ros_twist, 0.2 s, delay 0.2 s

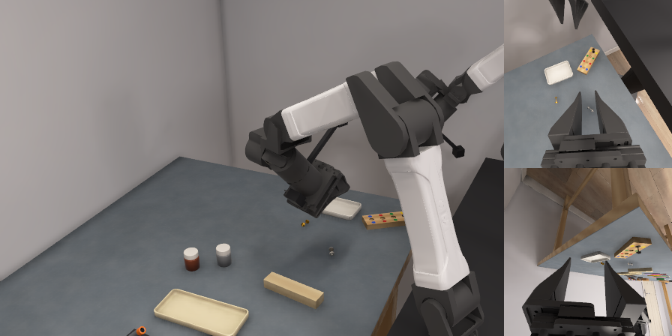R 324 -240 73, 54 45 -72, -64 77 0, 60. L 358 45 162, -19 -62 -76, -95 30 0, 24. Camera -38 955 703, 50 -74 -45, -84 -54 -5

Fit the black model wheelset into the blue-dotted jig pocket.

right_twist: {linear: {x: 0.000, y: 0.000, z: 0.000}, angular: {x: 0.00, y: 0.00, z: 0.00}}
right_gripper: {position: 0.060}
left_twist: {linear: {x: -0.084, y: -0.218, z: -0.077}, angular: {x: 0.00, y: 0.03, z: -0.58}}
left_gripper: {position: 0.024}
